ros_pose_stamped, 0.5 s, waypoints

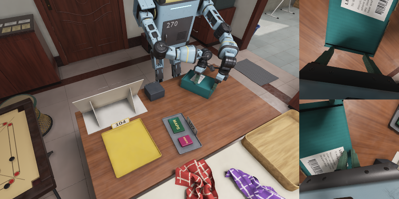R 477 -38 100, 15 -26 -95, 49 -82 30, 13. L 564 75 95, -10 -6 -99, -51 86 0, 89. Base. Camera 1210 -723 916, -63 26 -73, 40 92 -2
right_pose: {position: {x: 0.4773, y: -0.0377, z: 0.0999}, orientation: {x: 0.953, y: 0.263, z: 0.040, w: 0.149}}
right_gripper: {position: 0.0125}
left_pose: {position: {x: 0.5641, y: 0.0754, z: 0.0950}, orientation: {x: 0.265, y: -0.962, z: 0.014, w: 0.058}}
left_gripper: {position: 0.0890}
base: {forward: 0.0000, left: 0.0000, turn_left: 0.000}

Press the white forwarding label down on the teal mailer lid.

right_pose: {position: {x: 0.4448, y: 0.0194, z: 0.0941}, orientation: {x: 0.952, y: 0.264, z: 0.039, w: 0.147}}
right_gripper: {position: 0.0142}
left_pose: {position: {x: 0.5630, y: 0.0754, z: 0.0793}, orientation: {x: 0.275, y: -0.960, z: 0.010, w: 0.058}}
left_gripper: {position: 0.0903}
base: {forward: 0.0000, left: -0.0001, turn_left: 0.000}
